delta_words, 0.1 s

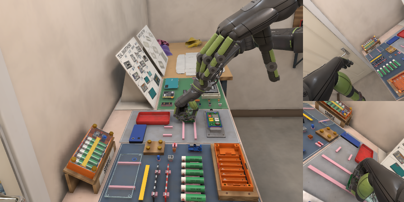R 104 519 903, 4 99 -10, -99 5 10, 0, tips 17 36 106, 19 56 108, 6 44 69, -10 41 61, -21 40 56. L 139 154 412, 0 100 0, 99 0 -12, 96, tips 15 12 123, 21 -106 124, 4 -106 125, -13 -107 122, -28 -104 102. Base. Camera 1368, -3 42 91, 100 7 0

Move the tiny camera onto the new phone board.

R up 5t500501499i501499499m500500500r500500500l501499501 L right 0 tipaway 0 B500500500
